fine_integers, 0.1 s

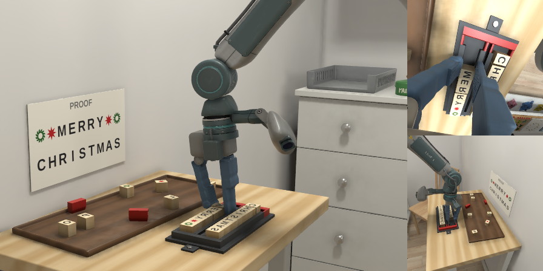R 511 115 30, -13 0 -99, -99 4 13, 24. Camera 57 1133 394, 44 -88 -20, -89 -45 1
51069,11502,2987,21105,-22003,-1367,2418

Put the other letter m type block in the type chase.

51076,11569,2890,21094,-22004,-1381,1517
